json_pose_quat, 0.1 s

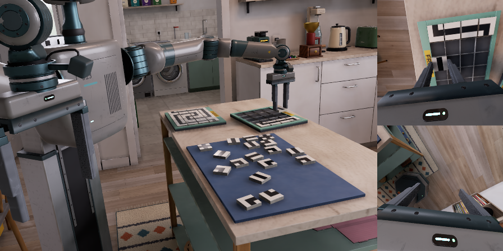R 397 -449 259, 0 0 -100, 0 -100 0, 128. L 470 809 58, 0 0 -100, -66 -75 0, 47. Base. Camera 817 -776 509, -45 84 -31, 89 45 -7
{"right": {"position": [0.397, -0.449, 0.259], "rotation": [0.001, 1.000, 0.000, 0.001], "gripper": 0.128}, "left": {"position": [0.470, 0.809, 0.058], "rotation": [0.001, 0.936, -0.351, 0.001], "gripper": 0.047}, "base": [0.000, 0.000, 0.000]}

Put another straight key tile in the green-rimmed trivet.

{"right": {"position": [0.397, -0.450, 0.260]}, "left": {"position": [0.465, 0.820, 0.050], "rotation": [-0.002, 0.931, -0.366, -0.001], "gripper": 0.037}}
